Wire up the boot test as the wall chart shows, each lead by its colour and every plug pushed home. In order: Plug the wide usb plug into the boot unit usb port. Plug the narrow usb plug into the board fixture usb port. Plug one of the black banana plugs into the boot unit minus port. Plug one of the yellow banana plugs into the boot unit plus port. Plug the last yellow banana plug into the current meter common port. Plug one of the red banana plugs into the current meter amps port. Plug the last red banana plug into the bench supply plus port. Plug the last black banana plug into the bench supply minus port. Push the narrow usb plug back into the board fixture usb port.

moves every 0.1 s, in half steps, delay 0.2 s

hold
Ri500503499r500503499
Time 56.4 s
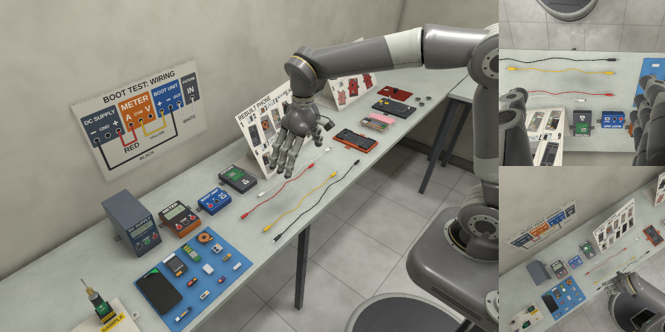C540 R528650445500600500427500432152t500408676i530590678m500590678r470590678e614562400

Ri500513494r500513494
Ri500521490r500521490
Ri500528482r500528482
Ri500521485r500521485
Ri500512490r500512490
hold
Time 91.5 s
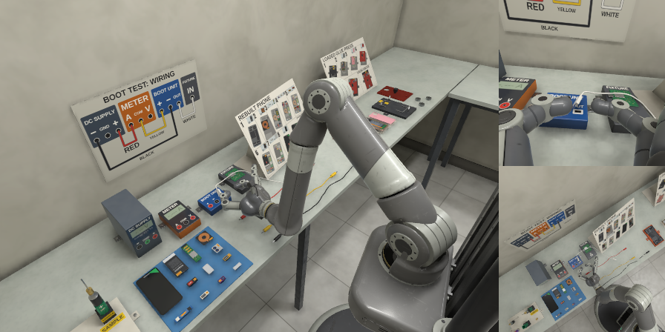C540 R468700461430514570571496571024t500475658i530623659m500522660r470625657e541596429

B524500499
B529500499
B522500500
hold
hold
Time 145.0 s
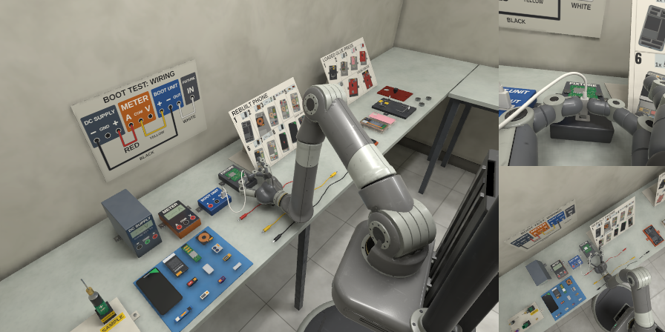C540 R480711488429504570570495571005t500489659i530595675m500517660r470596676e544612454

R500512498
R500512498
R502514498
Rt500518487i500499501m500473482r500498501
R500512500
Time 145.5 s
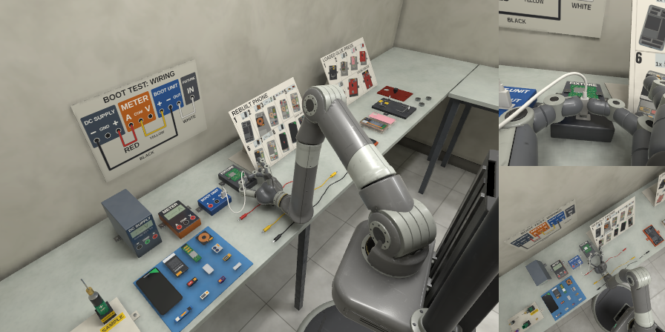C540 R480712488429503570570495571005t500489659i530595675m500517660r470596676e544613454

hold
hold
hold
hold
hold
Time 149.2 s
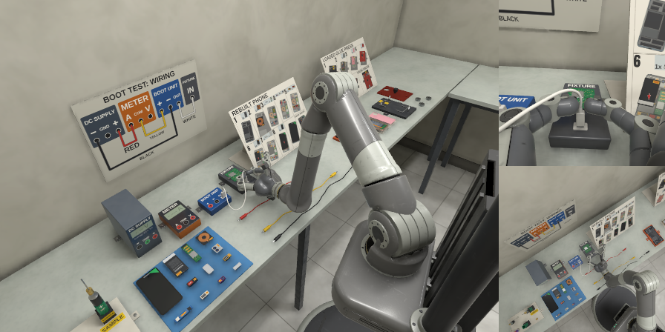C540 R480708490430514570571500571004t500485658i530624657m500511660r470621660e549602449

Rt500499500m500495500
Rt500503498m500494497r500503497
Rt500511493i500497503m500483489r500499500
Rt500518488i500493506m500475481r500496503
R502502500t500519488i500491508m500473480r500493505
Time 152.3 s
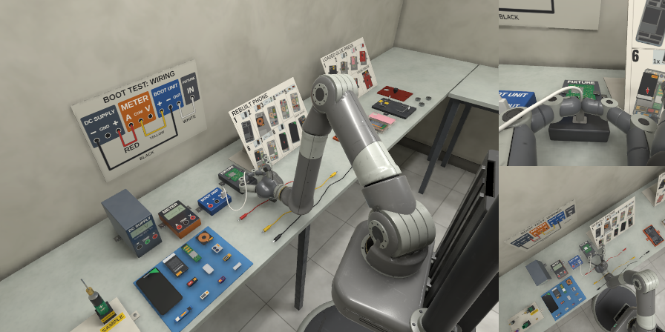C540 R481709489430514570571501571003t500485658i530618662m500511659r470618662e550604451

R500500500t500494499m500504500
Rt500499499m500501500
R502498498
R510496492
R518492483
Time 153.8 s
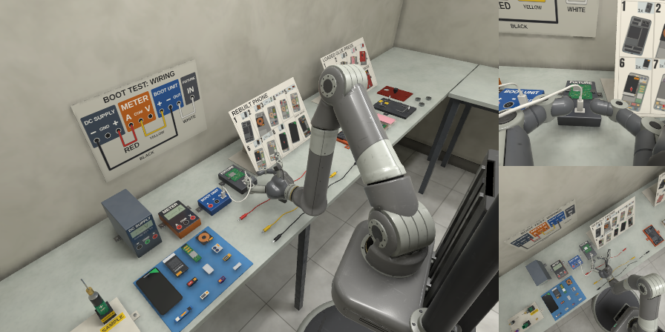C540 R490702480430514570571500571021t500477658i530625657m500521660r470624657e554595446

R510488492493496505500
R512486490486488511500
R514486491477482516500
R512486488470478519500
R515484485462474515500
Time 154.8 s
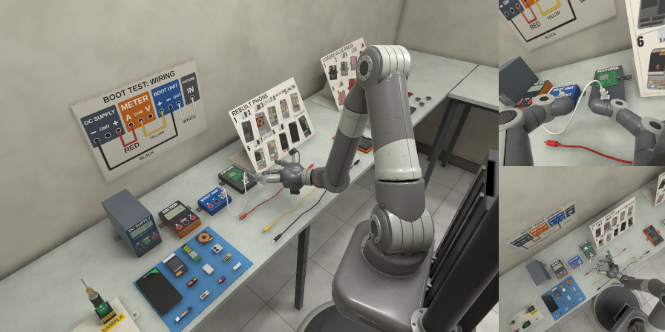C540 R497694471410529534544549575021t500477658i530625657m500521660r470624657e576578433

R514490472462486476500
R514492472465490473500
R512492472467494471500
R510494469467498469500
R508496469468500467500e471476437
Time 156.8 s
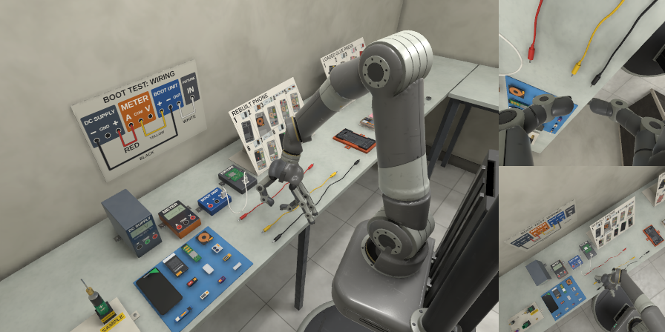C540 R509698431476593472588509454021t500477658i530625657m500521660r470624657e561561394

R505532464491544482500
R504538470494534487500
R501538482495520493500
R502530492498508498500
R500520498
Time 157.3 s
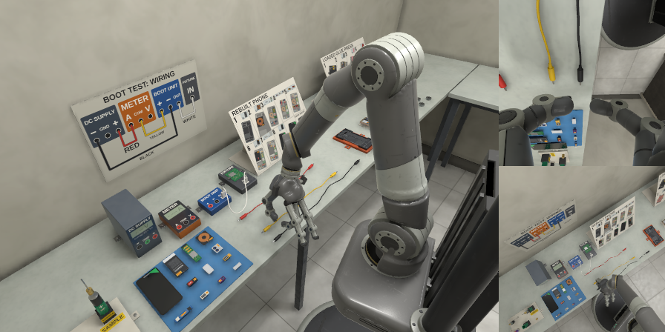C540 R510708423479594472566492425021t500477658i530625657m500521660r470624657e557563395

R500514500
R500508502
hold
hold
R500504500
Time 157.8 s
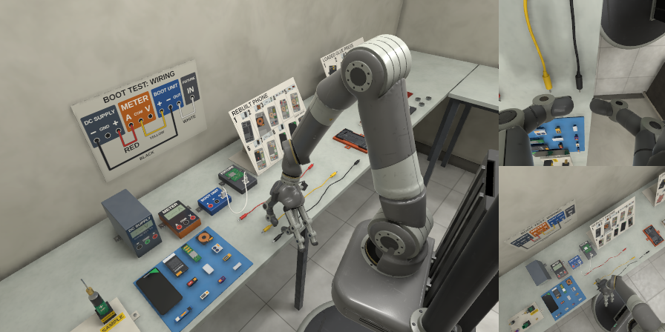C540 R510711423479594472566492425021t500477658i530625657m500521660r470624657e555564397

R502520500
R502536502
R500544502500502500500
R500542500
R500532500
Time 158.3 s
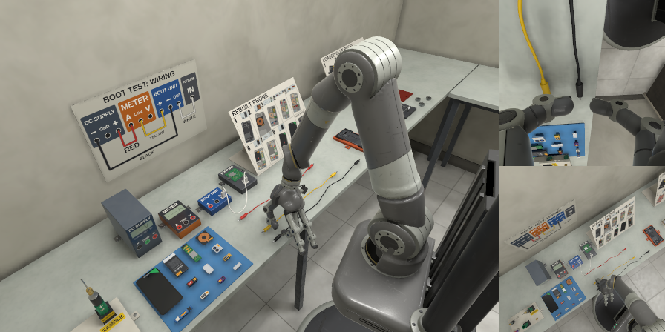C540 R510718423479594472565492425021t500477658i530625657m500521660r470624657e550567402

R500522500
R500516500
R500514500
R500510502
Rt500502502m500496500
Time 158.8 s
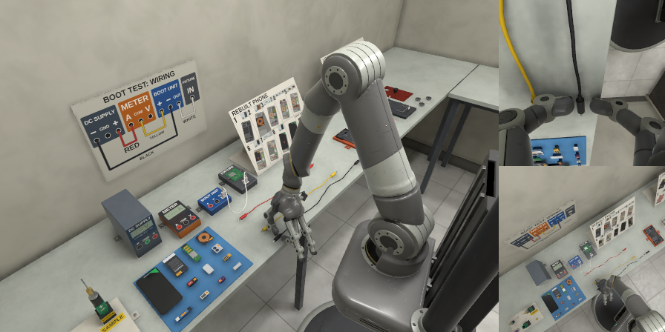C540 R510724423479594473565493425019t500479656i530625657m500521660r470624657e546569407

R502506498t500503502m500495500
hold
Rm500495500
Rt500502502m500495500
Rm500495500
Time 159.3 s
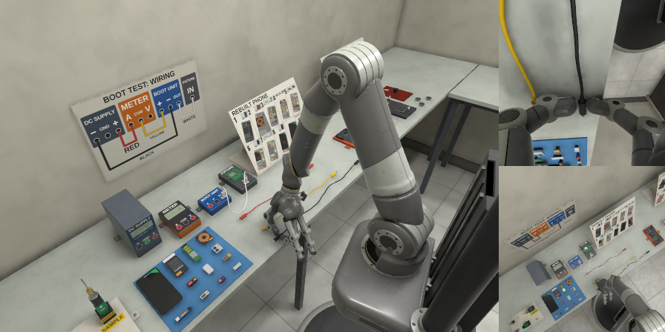C540 R510724423478594473565493425011t500482656i530625657m500516660r470624657e546570407

Rt500497502m500495500
Rt500500501i500499501m500496498r500499501
Rt500507497i500495504m500486492r500495504
Rt500512495i500493506m500482488r500493506
Rt500510495i500492506m500485490r500492506
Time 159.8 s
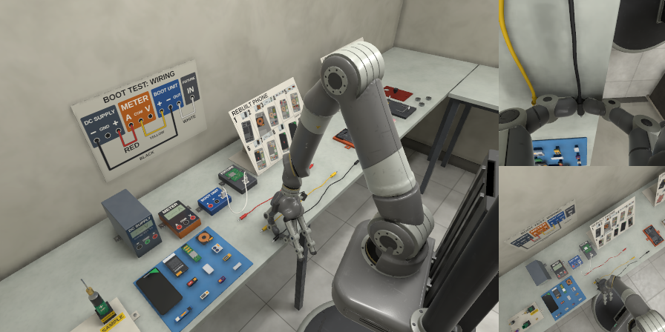C540 R510724423478594473565493425005t500482656i530624658m500510659r470623658e546570407

R503498496t500512495i500492506m500482489r500492506
R503492496i500492506r500492506
R500486498t500513494i500492505m500480488r500492505
R500482500t500511495i500492505m500483490r500492505
R500476500t500507497i500492505m500487493r500492505
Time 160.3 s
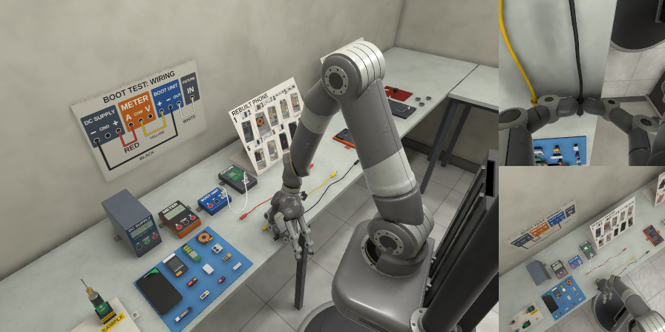C540 R510723423479594473565493425004t500483657i530612667m500511660r470612667e547569405

R500470500i500492505m500487492r500492505
R500466500t500507496i500492504r500492504
R498468500i500492504r500492504
R500482500i500493504r500493504
hold
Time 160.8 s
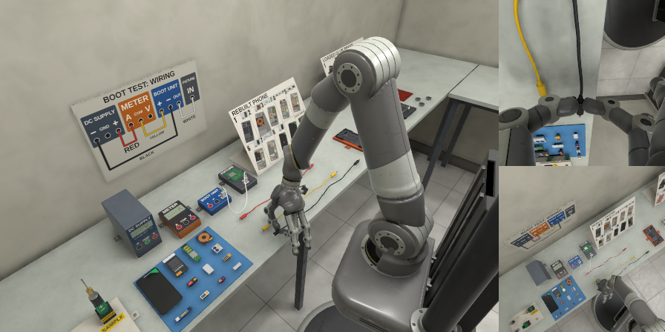C540 R510715423479594473565493425004t500483657i530600673m500511660r470600673e552565399

hold
R500492502
R498480500
R493464495500498500500
R482450488500494498500
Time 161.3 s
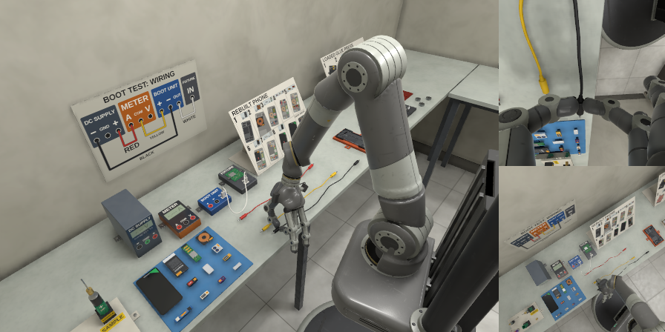C540 R510712423479594472565493425004t500483657i530595676m500511660r470595676e554564397

R458440474503488493500t500508495i500499500m500486491r500499500
R436440461506480489500t500510494m500483489
R425452457511474486500t500512493m500480487
R424466461515472487500t500513492m500478485
R429472468518472489500m500479486
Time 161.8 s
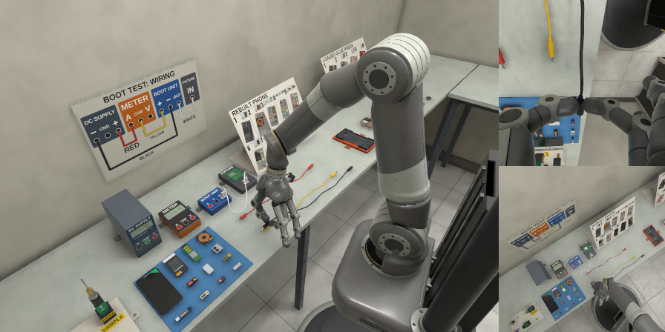C540 R497697415490596475575491435004t500484657i530594676m500511660r470594676e558561387

R436476473522472490500t500510494i500497501m500484490r500497501
R442478483524474492500t500508495m500486491r500498501
R446480494524476494500i500499501r500499500
R452478505525476495500m500487492
R458478516527476497500t500509495i500502499m500485491r500501499
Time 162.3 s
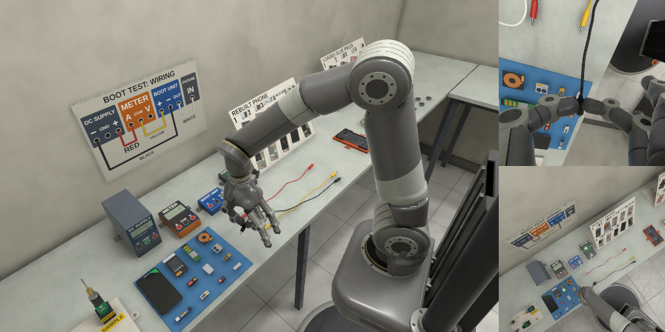C540 R480690410503600495589495455004t500483657i530592677m500511660r470592677e551562382

R469482523527478497500t500511494m500482489r500502500
R477484526527482499500t500513492m500479486r500502500e490502480
R482486527525484499500t500514491m500477484e492502470
R487490524522486500500t500516490m500474482e491502464
R491492525520486500500t500517489m500473481e492504460
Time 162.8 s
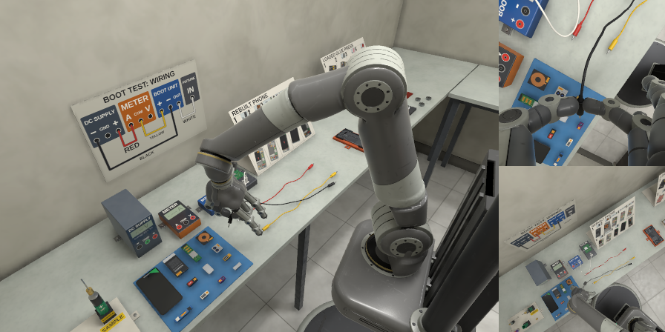C540 R472685417504598521596502473004t500484657i530594676m500511660r470595677e547563377

R493494525520486500500t500518489m500472481e490504457
R493494523520488500500m500472480e490506455
R493494523520488500500e489508451
R493496525522488500500e488510447
R493496525524488501500t500516489m500474481r500499500e485512440
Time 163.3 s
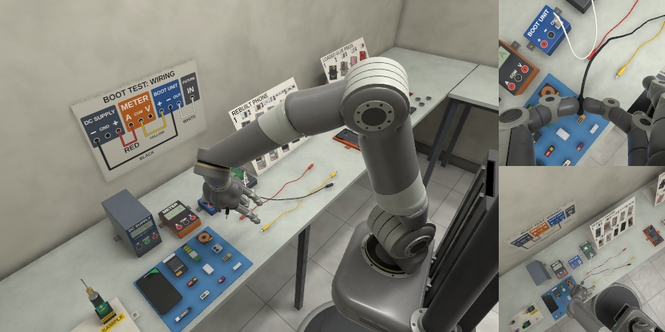C540 R469683424501592539599505486004t500484658i530594676m500511661r470595677e545564365

R493498527524486503500t500518488m500472479e483518431
R492498531526484503500e479528419
R493498537530484502500r500501500e471540407
R490500539532484502500e465552399
R488502539534482503500e459566394
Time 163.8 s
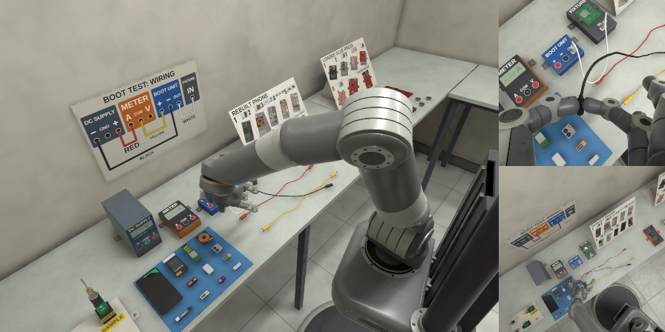C540 R467682433492580559600508502004t500484658i530594676m500511661r470594677e539571345

R488504540534482505500e455582396
R488506542534482505500e450596403
R487510544532482504500e445606414
R485514546532482504500
R483518548532482504500
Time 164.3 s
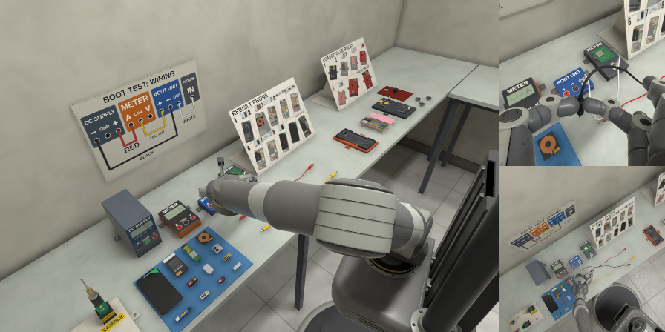C540 R463683445478558578597508522004t500484658i530594676m500511661r470595677e526593320

R482526550530482504500
R478534553528484503500
R475550556526484503500e430642503
R478564553522486504500e437626518
R489570535514492503500e457594520
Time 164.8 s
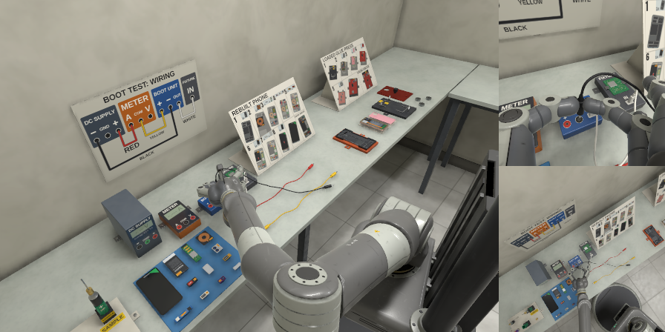C540 R455689458462534586592502539004t500484658i530594676m500511661r470595677e509628312

R499564516e477558514
R501550506t500517488m500473480e486530511
R503534505500500500500t500516490m500475483r500499500e490514510
R504520503t500513493i500497502m500478486r500498501e492500511
R502514500t500509495i500496502m500483490r500497501e494494509
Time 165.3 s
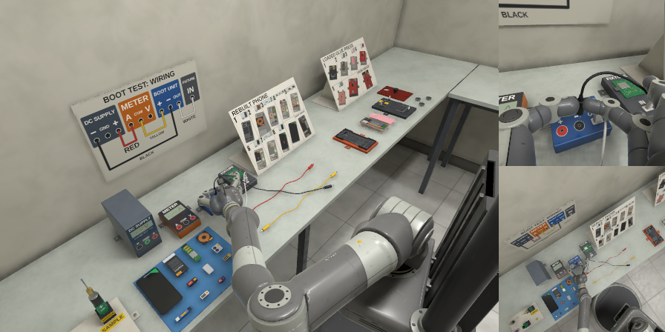C540 R453703463459528587590501543004t500484658i530594676m500511661r470594677e502644315

Ri500498501m500484490
Ri500501500r500500499
hold
hold
hold
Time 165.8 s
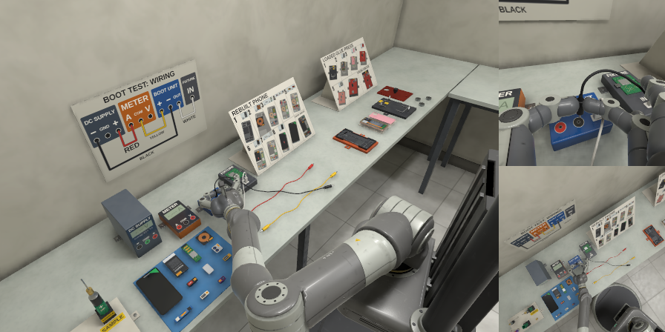C540 R453705463459528587590501543004t500484658i530593677m500511661r470592677e501643316

R500500500
Ri500501499r500502500
R500506500502496500500
R500512500504494501500e495512505
R500514500504494501500e495508505
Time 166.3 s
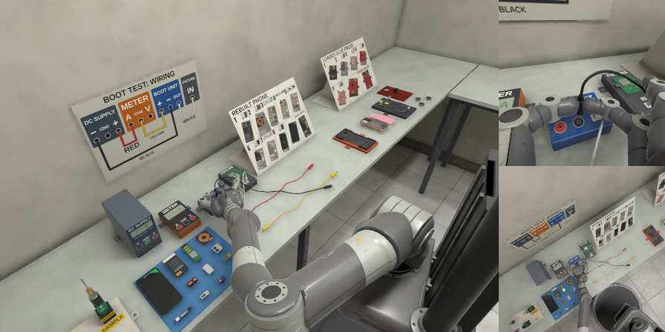C540 R453705463458528586590501544004t500484658i530594677m500511661r470595676e501644316

R498512500e497506504
R498512500502498502500t500510495m500483490e495504507
R500510500t500512493m500480487e495498507
R500510500r500499500e497496506
R500510500e497496506
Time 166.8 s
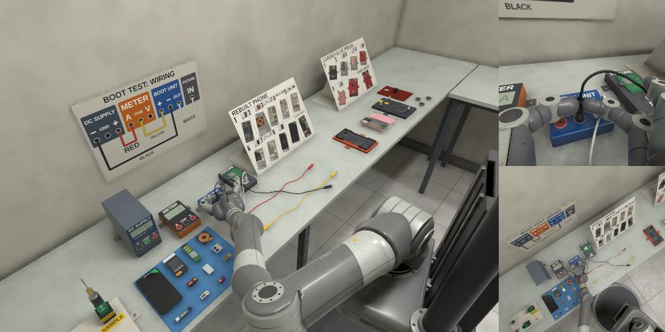C540 R453708463455525586589501546004t500484658i530594676m500511661r470595676e500645318

R500506502t500510494i500499501m500483489r500498500e494492509
Rt500512493i500499500m500480487r500499500e497498504
Rt500514492m500478485r500501500
Rt500515491i500501500m500475483
Rt500517489m500473480
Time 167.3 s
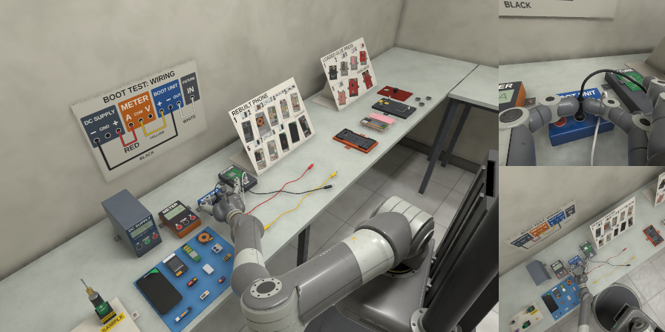C540 R453710463455525586589501546004t500484658i530593677m500511661r470593677e500644318

Rt500519488i500501500m500470478
R500504500
R502508500e497494506
R502512500e494490511
R500512502e494494509
R498512500e494496509
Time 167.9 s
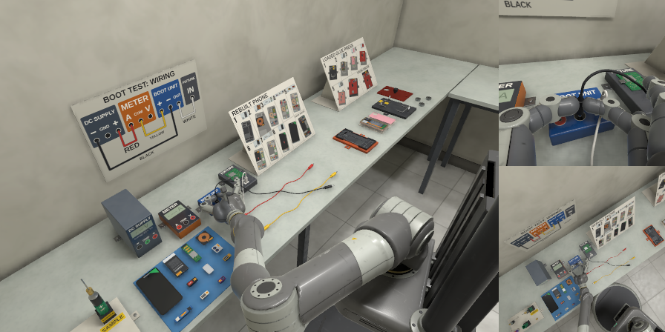C540 R453710463455525586589501546003t500484659i530594677m500511662r470595677e499643320

R498514500e498506502
R498516500
R500518500
R500516500
R500516500
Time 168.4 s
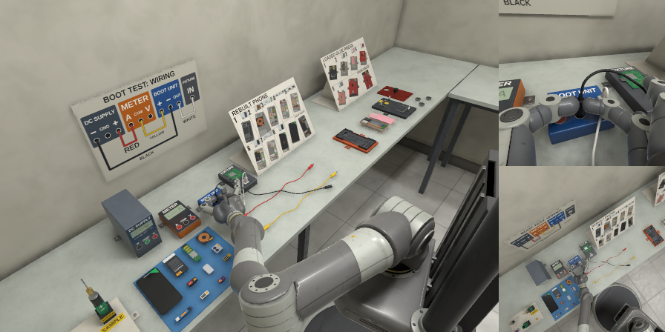C540 R453712463455525586589501546003t500484659i530594677m500511662r470595677e499644320

R500518500
hold
R500512500
R500504500
R500502500
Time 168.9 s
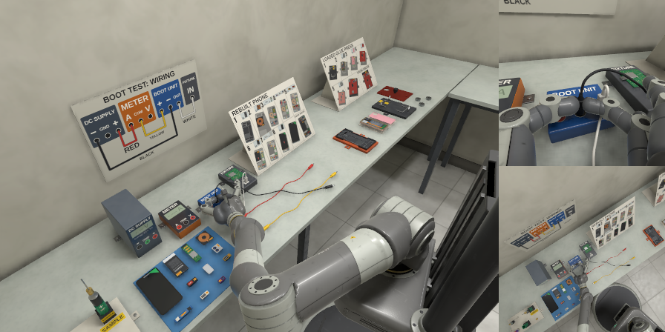C540 R453712463455525586589501546003t500484659i530594677m500511662r470595677e498644320

hold
hold
R500504500
R500506500
Rt500513491i500508496m500478484r500508496
Rt500502497i500517491m500496494r500517491
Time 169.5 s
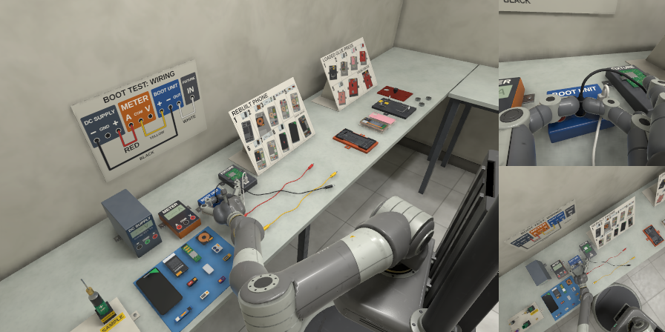C540 R453712463455525586589501546003t500484659i530594677m500511662r470595677e498644320

Rt500493500i500528482m500508498r500528482
Rt500492500i500523484m500511498r500523484
Rt500491500i500514490m500512500r500513490
Rt500496500i500506495m500510501r500506495
hold
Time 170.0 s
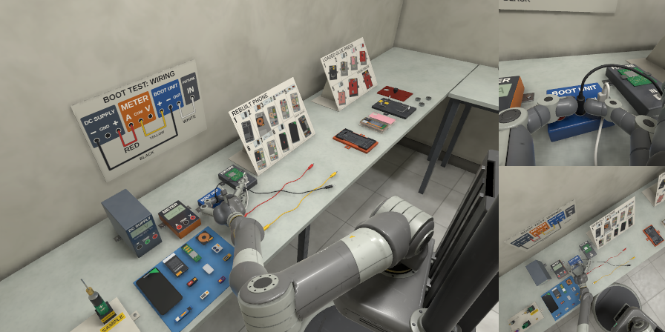C540 R453713463455525586589501546015t500479658i530621660m500518659r470621660e498644320

Ri500501499
R506496491t500501500
R512488478m500500501
R517478467m500499501
R519470463m500497500
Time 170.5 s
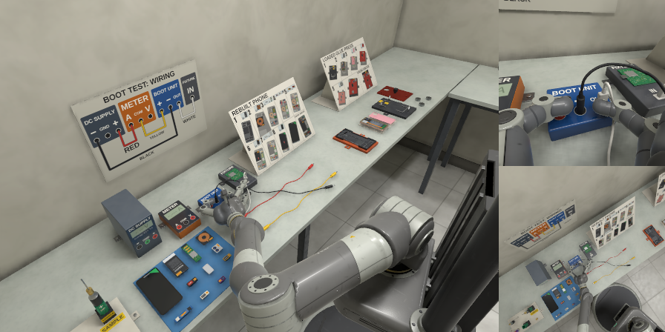C540 R454712461455525586589501546025t500477658i530624658m500525660r470625657e500642318

R519464465500500500500m500496500
R518464473
R509480485
R503494496
hold
